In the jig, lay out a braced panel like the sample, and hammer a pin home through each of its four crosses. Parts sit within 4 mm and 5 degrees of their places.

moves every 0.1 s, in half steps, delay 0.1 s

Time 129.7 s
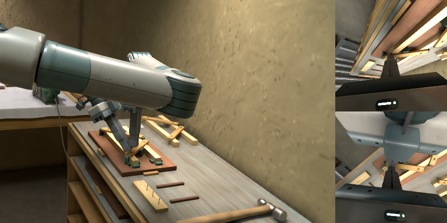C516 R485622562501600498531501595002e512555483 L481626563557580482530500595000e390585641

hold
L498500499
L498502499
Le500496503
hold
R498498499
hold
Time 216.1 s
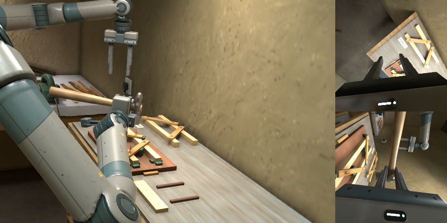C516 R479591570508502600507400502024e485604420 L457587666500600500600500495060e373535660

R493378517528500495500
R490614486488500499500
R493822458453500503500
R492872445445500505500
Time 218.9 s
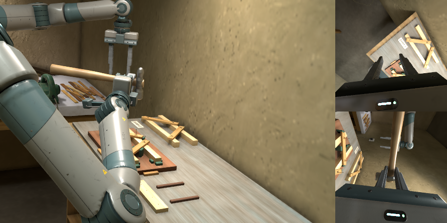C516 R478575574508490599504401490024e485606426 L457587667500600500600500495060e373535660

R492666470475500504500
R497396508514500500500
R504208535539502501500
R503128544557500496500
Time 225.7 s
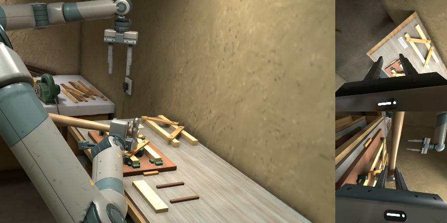C516 R477613569507510599507401509025e478609417 L457586666500600500600500495060e373535660

R503116544558500497500
R496300519532500496500
R492568484491498499500
R493798455456500503500
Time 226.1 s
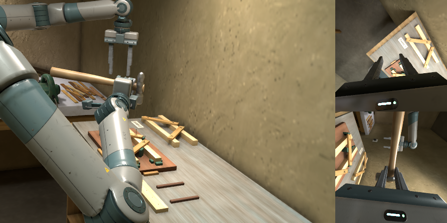C516 R478571574508491599507401491024e489603428 L457587667500600500600500495060e373535660

R493880444444500507500
R494692467470500504500
R498424503510500500500
R502218531539502501500
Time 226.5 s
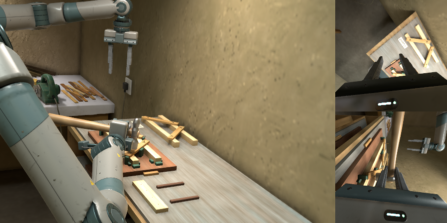C516 R477613569507510599507401510024e478609417 L457586666500600500600500495060e373535660

R503116544558500497500e575468605
R497300518532498496500e534486552
R493568483493498500500
R493798455456500503500
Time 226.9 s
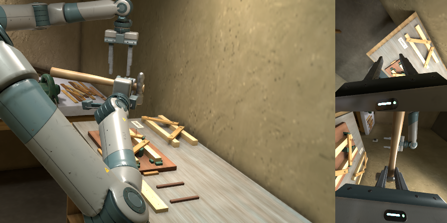C516 R478571574508491599507401491024e488603428 L457587667500600500600500495060e373535660

R491880444444500507500
R492692467470500504500
R498424503510500500500
R502218531539502501500
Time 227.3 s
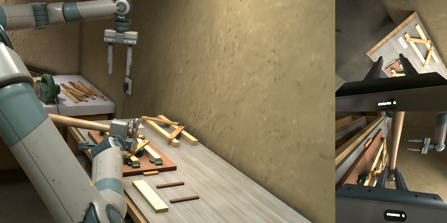C516 R477613569507510599507401510024e478609417 L457586666500600500600500495060e373535660

R503116544558500497500
R497300518532498496500
R492568484491498499500
R493800455456500503500
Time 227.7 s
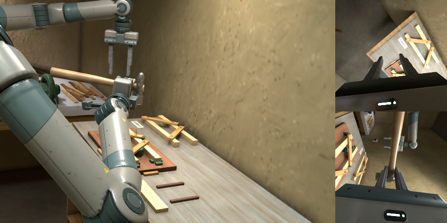C516 R478571574508491599507401491024e488604428 L457587667500600500600500495060e373535660

R492880443444500507500
R494692467470500504500
R497438500508500499500
R500346514518502503500
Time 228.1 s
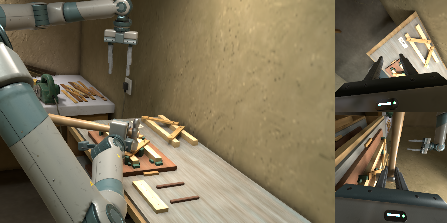C516 R477613568507510599507401509024e478609417 L457586666500600500600500495060e373535660

R498352516
R497426505
hold
hold
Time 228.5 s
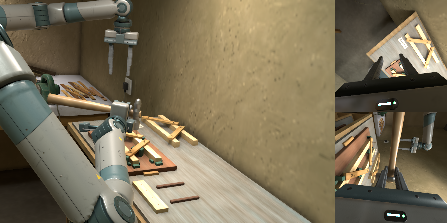C516 R477595571508504600508400503024e483606420 L457587667500600500600500495060e373535660

R498492496503500500500
hold
hold
hold
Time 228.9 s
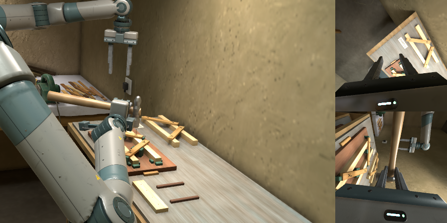C516 R477594571508502600508400502024e483606420 L457587666500600500600500495060e373535660

hold
R500358514523500499500
R499266526538500498500
R496384512518500498500
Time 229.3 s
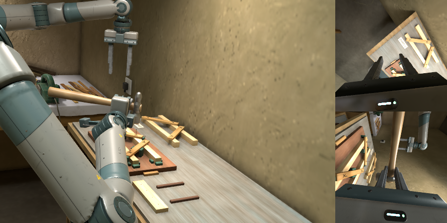C516 R478585572508497600508400496024e483606421 L457587666500600500600500495060e373535660

R494618484483500500500
R494824457453500503500
R492872445445500505500
R492666470473500503500
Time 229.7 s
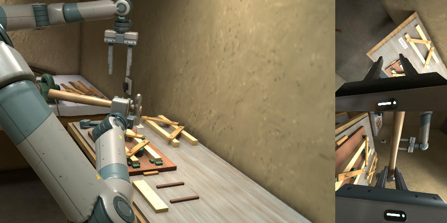C516 R478600571508505600508400504024e483607421 L457587667500600500600500495060e373535660

R497396505513500499500
R504210532538502502500e564470568
R504128542557500496500
R497326515528498498500
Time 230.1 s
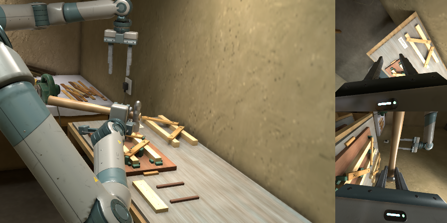C516 R478589572509500600508400499024e482607420 L457587666500600500600500495060e373535660

R492592480488498499500
R491814454455500505500
R491870444445500505500
R492666470475500504500
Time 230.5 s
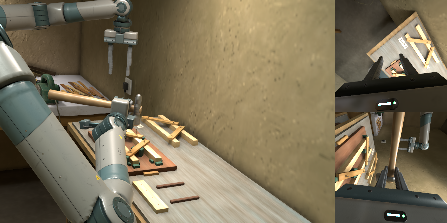C516 R477600571508505600508400504024e483607421 L457587667500600500600500495060e373535660

R498396506516500499500
R504210532539502501500
R504126542557500496500
R497326515527498497500
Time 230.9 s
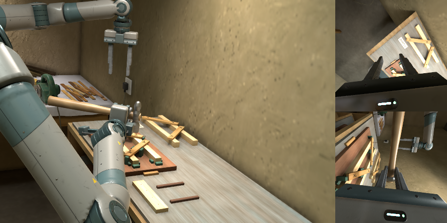C516 R478590572508500600508400499024e481608420 L457587666500600500600500495060e373535660

R491594481487498501500
R491814454455500505500
R492872445445500505500
R495666469476500503500
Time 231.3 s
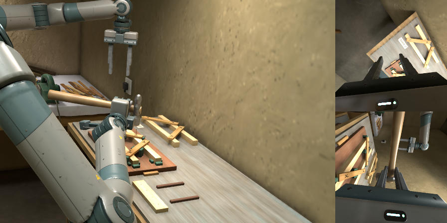C516 R477601571508505600508400504024e483607421 L457587667500600500600500495060e373535660

R498398506514500498500
R504210532539502501500
R501126543557500496500e574470602
R497326515527500497500e530490544
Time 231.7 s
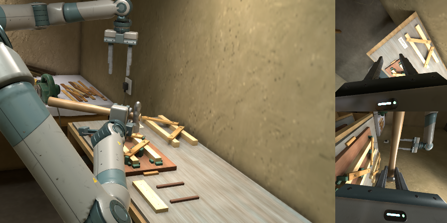C516 R478590572508500600507400499024e481608420 L457587666500600500600500495060e373535660

R492592480487500501500e470516469
R492812453455500505500
R492870445447500506500
R494666471476500503500
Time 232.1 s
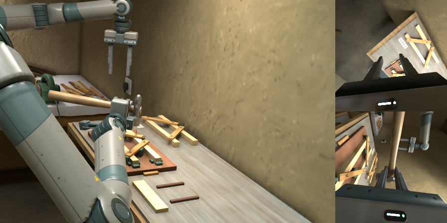C516 R477601571508505600507400504024e482607421 L457587667500600500600500495060e373535660

R498398506516500499500
R504210532539502501500
R504126542557500496500
R497326515527498497500
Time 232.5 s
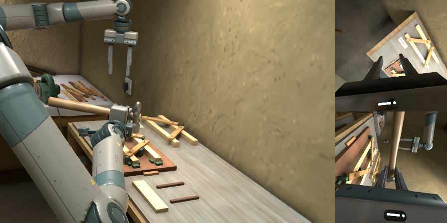C516 R478590572509499600507400499024e480609420 L457587666500600500600500495060e373535660

R491592479487498501500
R491814454453500503500
R492872445445500505500
R494666471476500503500
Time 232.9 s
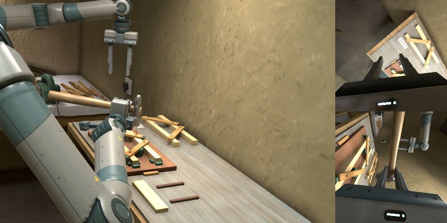C516 R477601571508505600507400504024e482607421 L457587667500600500600500495060e373535660

R498398506514500500500
R504210532539502501500
R503126544557500496500
R497326515527498497500
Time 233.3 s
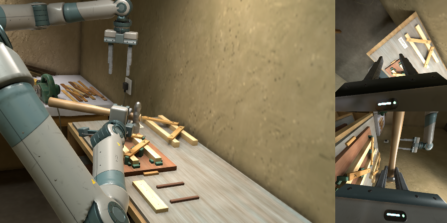C516 R478590572509499600507400499024e480608420 L457587666500600500600500495060e373535660

R491592479487498501500
R492812453455500505500
R492870445445500505500
R494666471476500503500
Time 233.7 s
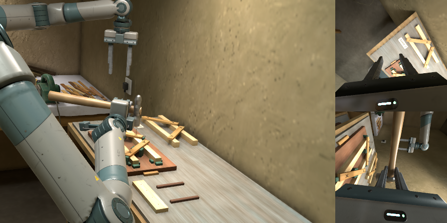C516 R477601571508504600507400504024e482607421 L457587667500600500600500495060e373535660

R498398506514500498500
R504210532539502501500
R503126544557500496500e576470601
R497326515527498497500e530490544
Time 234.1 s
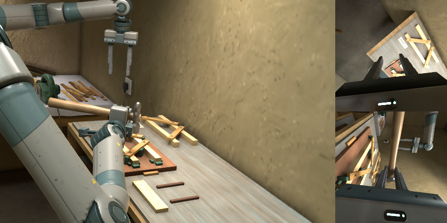C516 R478590572509499600506400499024e481608420 L457587666500600500600500495060e373535660

R492592480487498501500e473514469
R492814453455500505500e432532420
R492870445445500505500e431532428
R492666470476500503500e470512469
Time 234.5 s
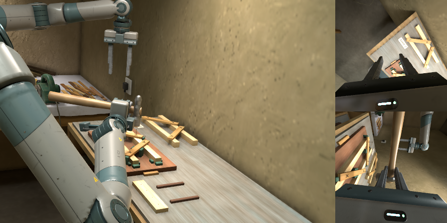C516 R477602571508504600507400504024e481608421 L457587667500600500600500495060e373535660

R496422502511500498500e516490512
R501352513517502504500e539478525
R500358514e531484525
R498430503e513494512
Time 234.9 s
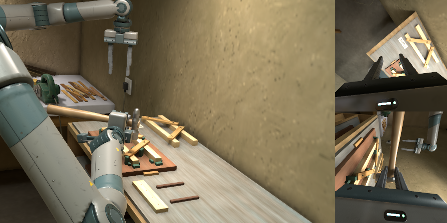C516 R477601570508505600507400505024e479609418 L457587667500600500600500495060e373535660

Re499502504
hold
hold
hold
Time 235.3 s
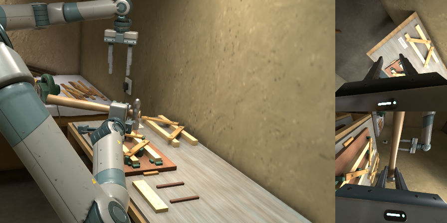C516 R477596570508502600507400502024e481608420 L457587666500600500600500495060e373535660

hold
hold
hold
R498356516524500497500
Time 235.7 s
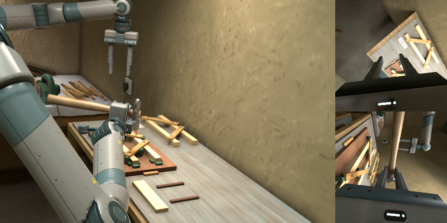C516 R477596570508502600507400502024e480608420 L457587667500600500600500495060e373535660

R499260529540500496500
R495378514520500497500
R494614484483500500500
R494824457453500503500
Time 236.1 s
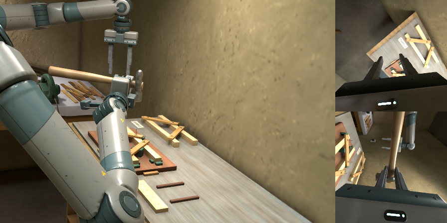C516 R477574574508491599505401491024e486606427 L457587667500600500600500495060e373535660

R492872445445500505500
R493666468475500504500
R497396505514500500500
R504210532540502502500
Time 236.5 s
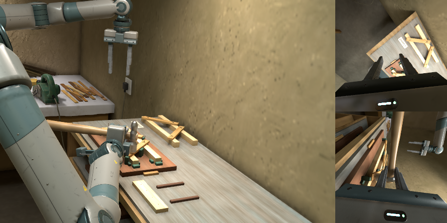C516 R476615568507509599505401509024e475611417 L457586666500600500600500495060e373535660

R503126544557500496500
R497326515527500497500
R492592480487500501500
R491814454453500503500
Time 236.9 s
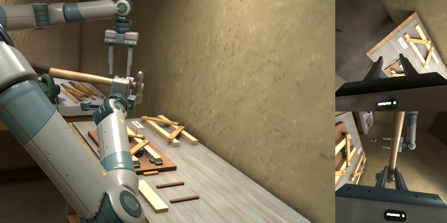C516 R477575574508491599505401491024e486606427 L457587667500600500600500495060e373535660

R491872444445500505500
R493666468474500501500
R498398506516500499500
R504210532540502502500
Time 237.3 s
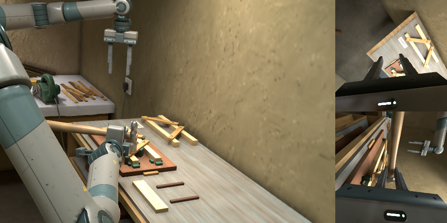C516 R476615568508509599504400509024e475611417 L457586666500600500600500495060e373535660

R503126544557500496500
R497326515527498497500
R492592480487498501500
R492814453455500505500
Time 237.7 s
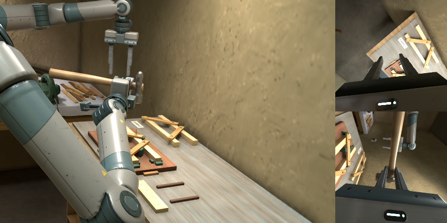C516 R477575574508491599505401491024e486606427 L457587667500600500600500495060e373535660

R491870444445500505500
R492666470473500503500
R498398506514500500500
R507210532540502502500
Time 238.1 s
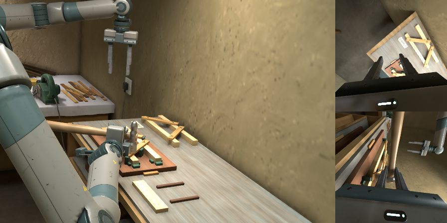C516 R476615568508509599504401509024e475611417 L457586666500600500600500495060e373535660

R504126542557500496500e574474600
R497326515527498497500
R490592480487498501500
R491814454455500505500
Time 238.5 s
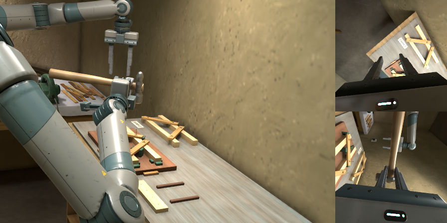C516 R477575574508492599505401491024e486606427 L457587667500600500600500495060e373535660

R492870445445500505500
R495666469474500501500
R496420502511500498500
R502352511517502504500
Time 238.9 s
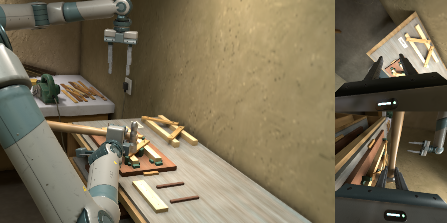C516 R476615568507509599504400509024e475611417 L457586666500600500600500495060e373535660

R500360514
R498432503
hold
R496486495506500499500
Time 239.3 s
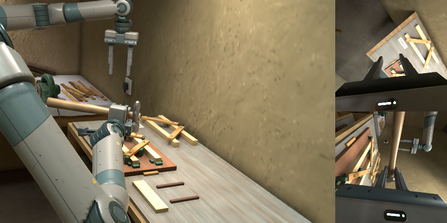C516 R476597571508503600506400502024e480608420 L457587667500600500600500495060e373535660

hold
hold
R500496500
hold
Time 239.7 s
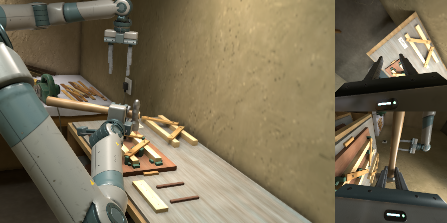C516 R476597570508501600506400501024e480609419 L457587666500600500600500495060e373535660

hold
R500354517521500498500
R500260527537500497500
R496378512517500497500
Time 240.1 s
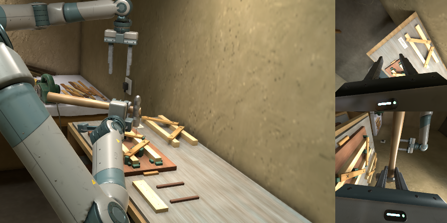C516 R477587572508496600505400495024e480609421 L457587666500600500600500495060e373535660

R493614483482500502500
R493822455452500505500
R492872445444500507500
R493666468473500503500
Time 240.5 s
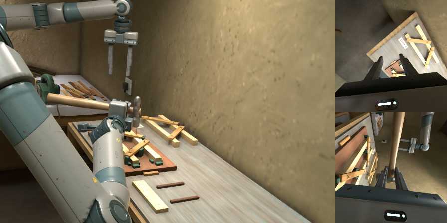C516 R476602571508505600506400504024e481608421 L457587667500600500600500495060e373535660

R498396506513500499500
R505210531539502501500
R503126544557500496500e576472601
R497326515528498498500e529490543
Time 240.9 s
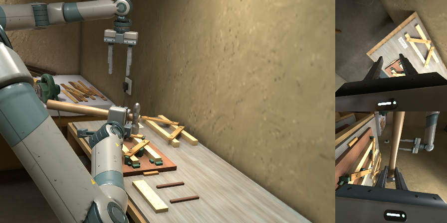C516 R477591572509500600506400499024e480608420 L457587666500600500600500495060e373535660

R492592480489498502500e470514469
R492814453455500505500
R492870445445500505500
R494666471474500501500
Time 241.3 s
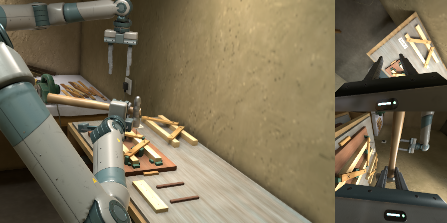C516 R476602570508505600506400504024e481608421 L457587667500600500600500495060e373535660

R498398506514500498500
R507210532540502502500
R504126542556500498500
R497326515527498497500
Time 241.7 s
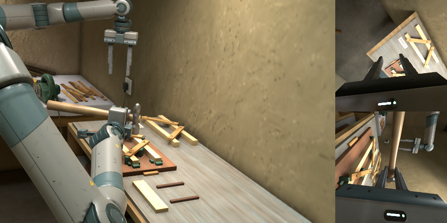C516 R477592572509500600506400499024e479609420 L457587666500600500600500495060e373535660

R490592480487498501500
R491814454455500505500
R491870444445500505500
R493666468476500503500
